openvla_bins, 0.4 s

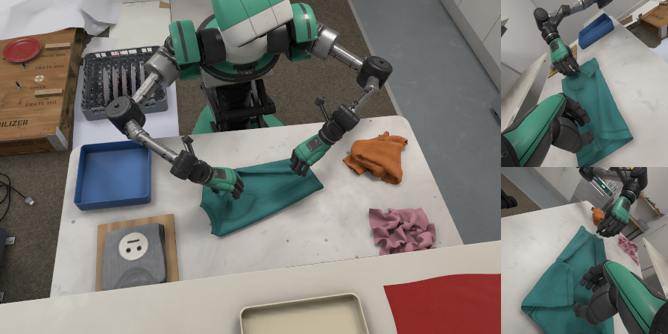R -80 69 1187, -2 54 84, 98 -17 13, 34, tips 15 22 124, 21 71 126, 4 71 125, -13 72 122, -27 74 109. L 165 -9 1217, -2 53 85, 90 -37 25, 16, tips 15 -31 124, 21 -62 126, 4 -62 126, -13 -62 122, -28 -64 110. Base. Camera 1093, 2 -53 -85

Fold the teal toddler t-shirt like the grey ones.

118 121 132 128 128 128 90 128 128 128 128 128 128 128 128 128 128 128 128 128 128 128 128 128 128 128 128 128 41 128 128 128 128 128 128 128 128 128 128 128 128 128 128 128 128 128 128
